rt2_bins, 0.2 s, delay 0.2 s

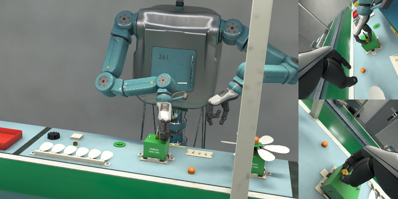R 373 28 101, 0 0 -100, 99 12 0, 17, tips 15 30 124, 24 63 125, 6 61 124. L 407 231 204, 1 0 -100, -47 88 0, 16, tips 15 -25 124, 16 -68 125, 7 -44 74. Base. Camera 2046 339 810, -93 -21 -31, -24 97 5

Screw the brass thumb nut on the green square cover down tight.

0 127 128 128 128 127 202 211 128 128 128 128 128 128 128 128 128 128 128 128 128 128 128 215 128 128 128 128 128 128 128 128 128 128 128 128
